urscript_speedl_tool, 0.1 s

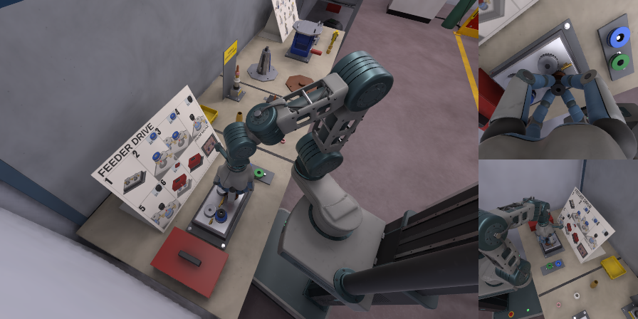R 29 657 329, 0 100 0, 99 0 -16, 22, tips 0 -21 156, 21 0 157, 0 20 157, -21 0 157. Base. Camera 1529, 6 82 57, 100 -7 0

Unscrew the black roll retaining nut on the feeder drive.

speedl(in_tool([0.000, 0.000, 0.000, -0.01, 0.00, 0.93]), a=5)
rq_move(211)
set_thumb([0.000, -0.026, 0.001])
set_index([0.026, 0.000, 0.003])
set_middle([0.000, 0.026, 0.003])
set_ring([-0.026, 0.000, 0.002])
set_base([0.000, 0.000, 0.00])
